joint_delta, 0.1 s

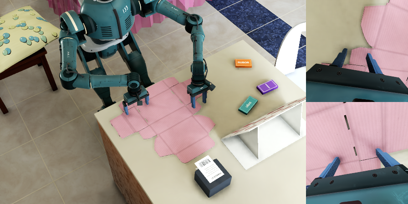R joints 83 29 -91 91 -97 85 -117, 483 -103 19, 0 0 -100, 1 -100 0, 110. L joints 83 26 -88 60 81 -71 37, 644 173 34, 25 -9 -96, 2 -99 10, 58. Torso joints 265. Base. Camera 1572 -580 1536, -55 29 -78, 52 86 -5

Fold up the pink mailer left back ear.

R490498495493492490498500 L486508496518489509520500 B500500500
